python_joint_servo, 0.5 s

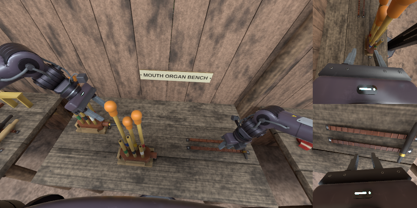R joints 80 70 -108 101 -60 -1 109, 414 -335 89, 0 14 -99, 19 -97 -14, 39. L joints 95 79 -89 110 -75 34 36, 421 248 322, -3 -59 -81, -100 4 1, 52. Torso joints 824. Base. Camera 132 6 732, 65 5 -76, 8 -100 0
right.servo_j([1.403, 1.223, -1.888, 1.764, -1.039, -0.024, 1.894])
right.gripper.move(0.039)
left.servo_j([1.663, 1.370, -1.548, 1.928, -1.316, 0.598, 0.635])
left.gripper.move(0.052)
torso.move(0.824)
base.move(0.000, 0.000, 0.000)

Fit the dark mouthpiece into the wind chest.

right.servo_j([1.431, 0.891, -2.002, 1.060, -1.346, 0.268, 1.714])
left.servo_j([1.663, 1.373, -1.547, 1.930, -1.317, 0.599, 0.635])
